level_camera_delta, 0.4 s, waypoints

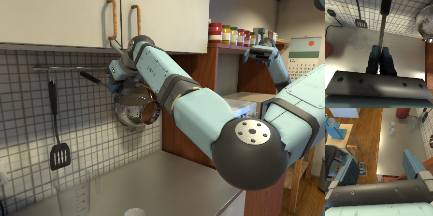R 425 -5 1018, -54 42 -73, -83 -15 53, 94. L -154 83 708, -57 65 51, 67 1 74, 8. Camera 541, 0 21 98, 100 -1 0

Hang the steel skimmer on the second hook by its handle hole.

R500500500 L488498509498500498492
